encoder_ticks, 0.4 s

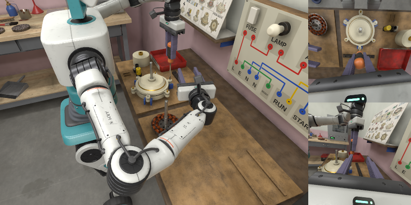R joints 11 80 -24 114 -12 45 -97, 425 -175 209, 28 96 -6, 96 -28 1, 55. L joints 104 10 -82 87 103 -101 -92, 425 -10 205, 1 0 -100, -15 99 0, 29. Torso joints 362. Base. Camera 68 -761 649, 25 70 -67, 94 -35 -2
2177,2953,1773,3344,1909,2564,939,55,3229,2161,1115,3038,3219,903,1001,29,362,0,0,2048

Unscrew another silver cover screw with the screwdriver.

2179,2953,1773,3344,1909,2564,942,55,3259,2166,1076,3036,3250,934,1563,0,361,0,0,2048
